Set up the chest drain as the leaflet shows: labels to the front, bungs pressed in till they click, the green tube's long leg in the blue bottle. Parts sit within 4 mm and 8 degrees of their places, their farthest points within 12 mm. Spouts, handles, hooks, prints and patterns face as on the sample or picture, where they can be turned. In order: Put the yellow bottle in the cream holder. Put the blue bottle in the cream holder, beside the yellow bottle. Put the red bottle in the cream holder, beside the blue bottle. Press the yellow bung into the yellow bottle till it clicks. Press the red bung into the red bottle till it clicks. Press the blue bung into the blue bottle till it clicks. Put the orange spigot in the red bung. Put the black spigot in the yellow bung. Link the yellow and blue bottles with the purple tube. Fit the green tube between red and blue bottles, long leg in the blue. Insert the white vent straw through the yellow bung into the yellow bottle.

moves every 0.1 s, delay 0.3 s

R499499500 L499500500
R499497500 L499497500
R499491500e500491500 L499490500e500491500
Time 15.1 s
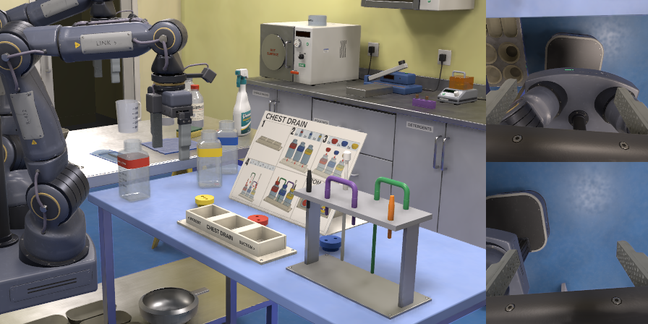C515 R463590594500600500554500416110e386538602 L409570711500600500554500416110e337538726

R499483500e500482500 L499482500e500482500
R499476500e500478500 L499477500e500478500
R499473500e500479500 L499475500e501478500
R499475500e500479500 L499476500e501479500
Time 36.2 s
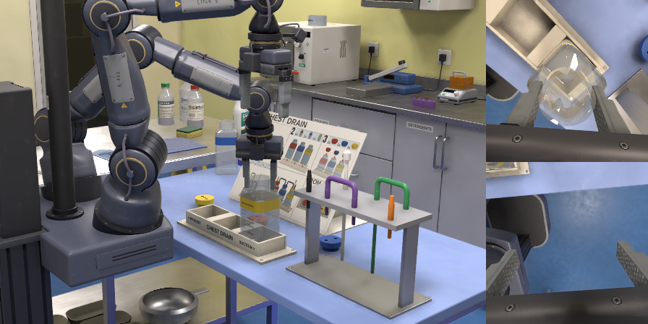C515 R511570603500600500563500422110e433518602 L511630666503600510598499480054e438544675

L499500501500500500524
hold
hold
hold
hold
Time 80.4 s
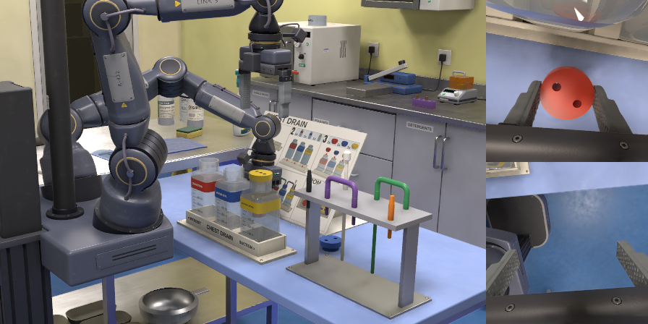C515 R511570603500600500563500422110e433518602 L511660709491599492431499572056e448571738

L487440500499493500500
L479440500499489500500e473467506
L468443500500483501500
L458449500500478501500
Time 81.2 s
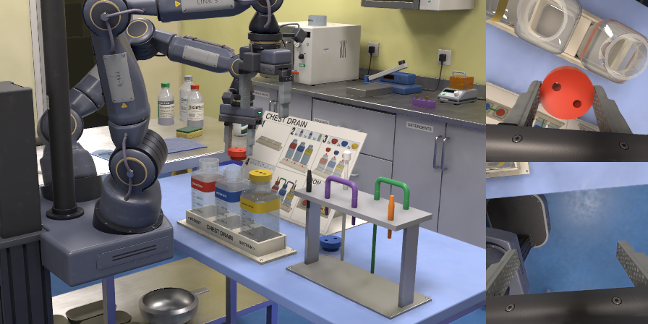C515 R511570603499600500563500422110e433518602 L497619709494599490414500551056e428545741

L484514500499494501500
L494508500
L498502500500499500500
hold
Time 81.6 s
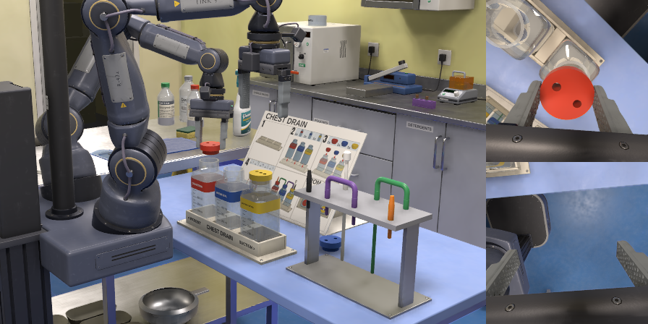C515 R510570603500600500563500422110e433518602 L478617709497599489403500526056e410534743

L498499499
L498501499
L499506499
L499510499
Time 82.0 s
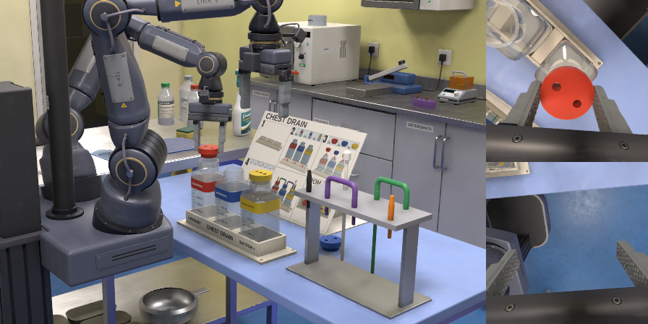C515 R511570603500600500563500422110e433518602 L477618709497599488403500524056e410535743

L499510499
L499510500
L499511500
L499513500
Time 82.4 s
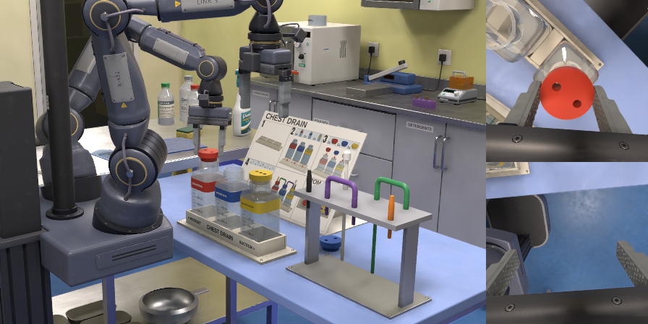C515 R511570603500600500563500422110e433518602 L477621709497599488403500524056e411535743

L499516500
L499516500
L498515500
L498512500
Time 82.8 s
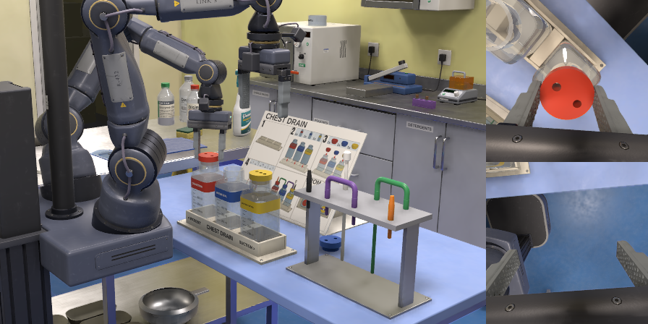C515 R510570603500600500563500422110e433518602 L477623708497599488403500524056e412536744

L498507500
L498503501
L498498501
L498496501
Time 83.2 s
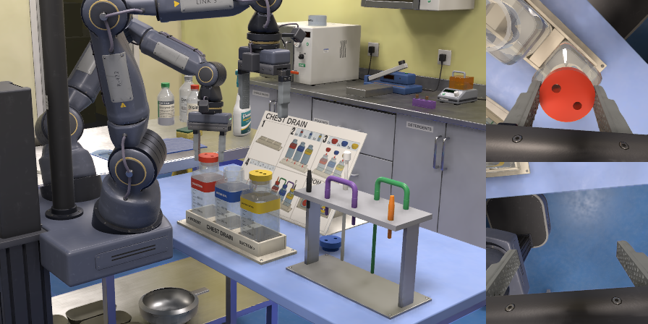C515 R510570603500600500563500422110e433518602 L477624708497599488403500524056e412536744

hold
L499497500
hold
L499498500
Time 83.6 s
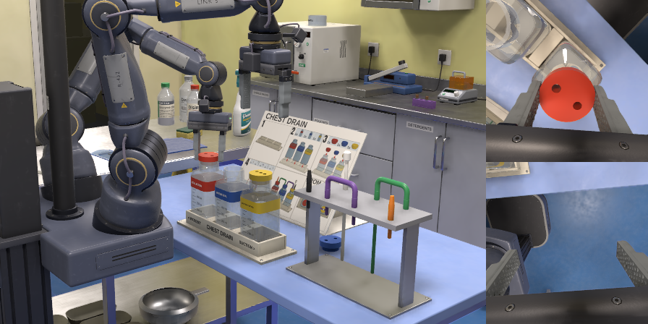C515 R511570603500600500563500422110e433518602 L477624709497599488403500524056e412536744

hold
R502503506500500500470 L499499500500500499518
R509509516500501500500
R517517527500502500500
R524522536500502500500
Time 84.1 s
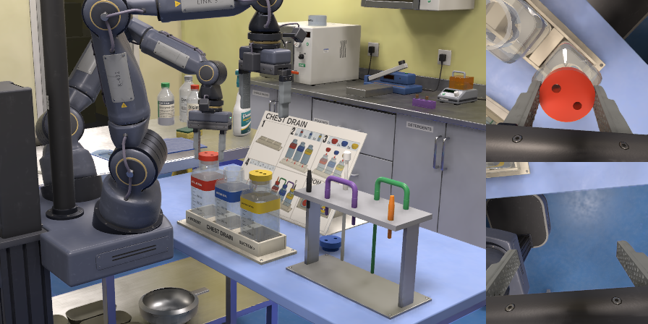C515 R511570603500600500563500422110e433518602 L477624709497599488403500524056e412536744

R528525541500503499500
R529526543500503499500
R528526544501503499500 L498499499
R529527545501503499500
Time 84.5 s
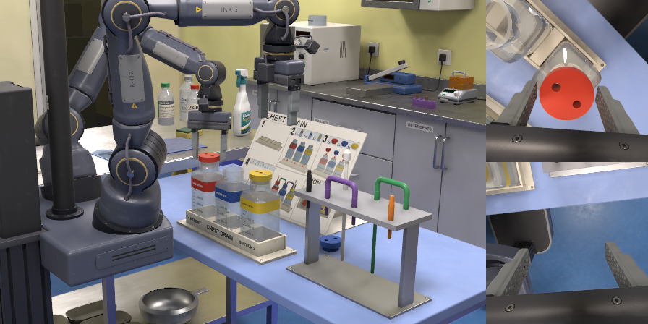C515 R520578616499600499561500420080e442518600 L477624709498599488403501524073e412536744

R529527546500503499500 L497492501500499500500
R529526545500503499500 L496480504500497500500
R529527545501503500500 L490471510501491500500
R530527545501503500500 L482471519502481501500
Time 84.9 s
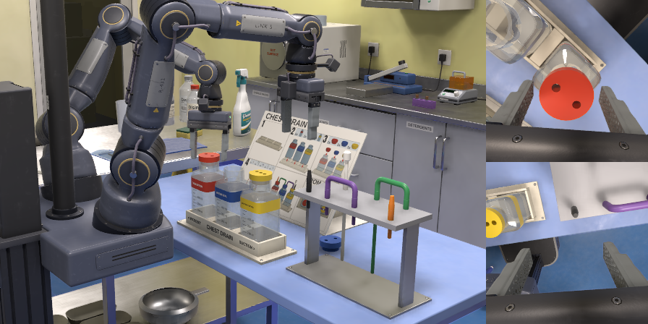C515 R533591635499600499557500418080e462521599 L477623709497599488403500524074e411536744

R528530542500503499500 L476475526502474501500
R524537537500502499500 L474479528501471501500
R519545530501502499500 L473481529502470501500
R514552521e531525515 L473484529502471501500
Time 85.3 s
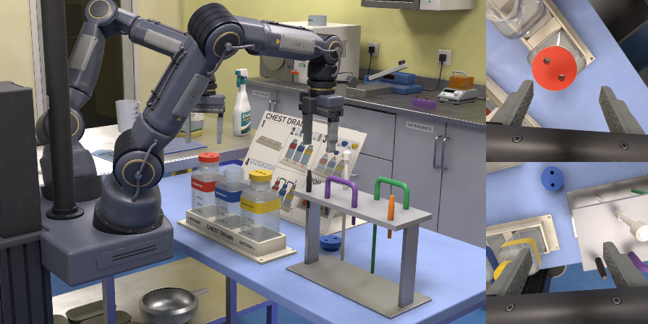C515 R547603655499600500553500415080e485529604 L472612715499599490400500504074e402531742

R510556513500501499500e527525512 L473486529502471501500
R507559509e524525511 L472488530502471501500
R504558506 L472491530502471501500
R502558503 L471494531502471502500
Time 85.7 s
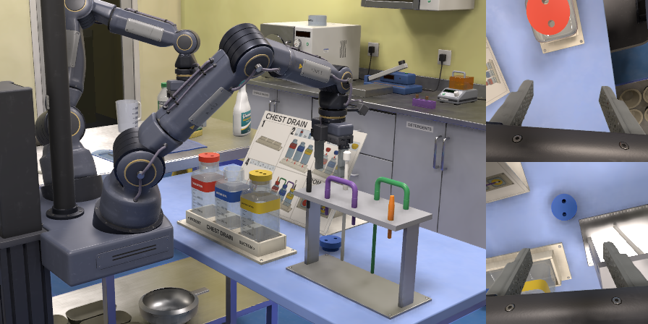C515 R555624667499600500551500414080e501540613 L461604728502600493408499460074e386525738

R501552502 L471496531501471502500
R500543501 L471498532501471502500
R499527500 L470500531501471502500
R499510499 L471502530502472502500
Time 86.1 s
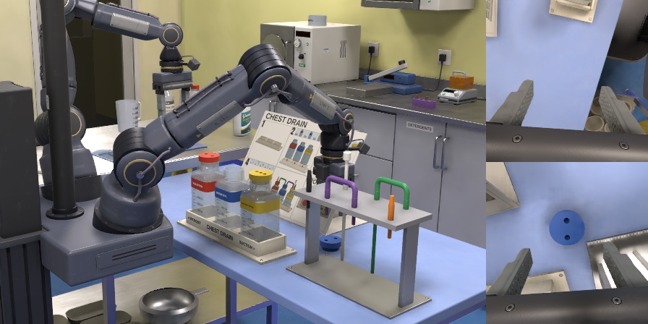C515 R557649669499600499550500414080e511551618 L449601741503600497434499425074e374522732

R499501499 L474503527502475502500
L479502522501480501500
L485501515500486501500
L493500506
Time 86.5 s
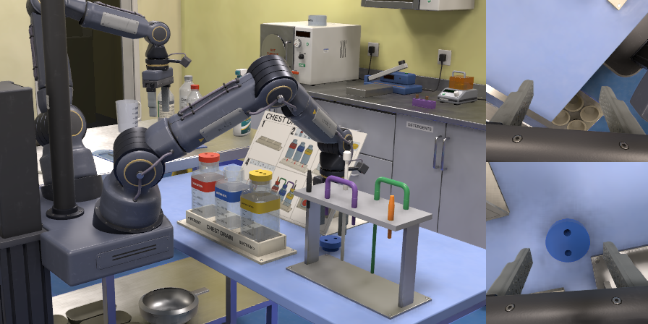C515 R557659670500600500550500414080e515556620 L437601755501600499472500404074e367521728

hold
L499500499
hold
hold
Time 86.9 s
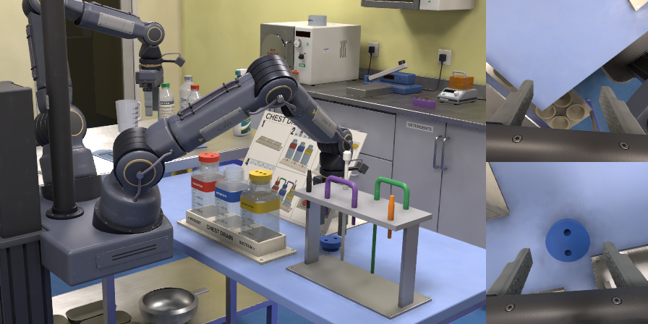C515 R557659670500600500551500414080e515556620 L433602760500600499488499401074e365521727

hold
L499500499
R499499499
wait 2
R499499500
R499500500
R499506500
R499512499
R499515499
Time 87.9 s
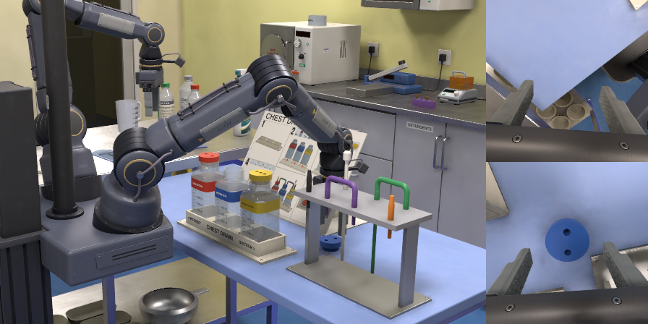C515 R557659670500600500551500414080e515556620 L433602760500600499487499401074e365521727

R499515499
R499514499
R499512499e505510500
R499507500
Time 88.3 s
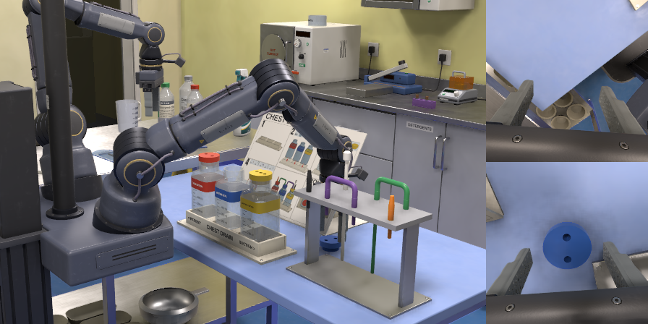C515 R557665669500600500551500414080e516559621 L433602760500600499487499401074e365521727

hold
R499499500
hold
R499499499500500500467
